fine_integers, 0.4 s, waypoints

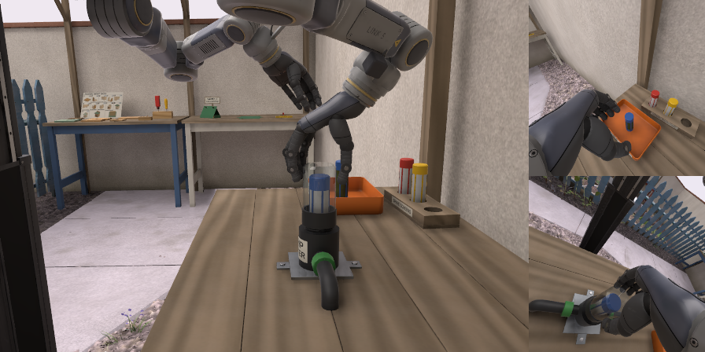R 456 -3 1011, -2 -1 -100, -95 32 1, 58, tips 15 10 124, 21 83 125, 4 83 125, -13 84 121, -28 86 110. L 476 318 1113, 44 -21 -87, -43 -90 0, 56, tips 15 -12 124, 21 -82 125, 4 -82 125, -12 -83 122, -27 -85 109. Base. Camera 371 -661 1156, -1 98 -22, 100 0 -2
45569,-264,101093,18278,-25347,-89,5847,1503,981,12446,2069,8320,12514,399,8336,12522,-1253,8366,12120,-2780,8552,10955,47561,31756,111299,28689,-6416,7457,5562,1526,-1158,12419,2148,-8234,12540,417,-8204,12535,-1248,-8271,12192,-2737,-8490,10941,0,0,0

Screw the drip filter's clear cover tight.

45584,-444,101010,18299,-25400,-13,5038,1503,1581,12446,2069,7720,12514,399,7736,12522,-1253,7766,12120,-2776,8101,10955,47578,31663,111319,28690,-6423,7453,5553,1532,-1163,12420,2145,-8251,12541,420,-8208,12534,-1245,-8205,12193,-2714,-8447,10875,-16,-4,1
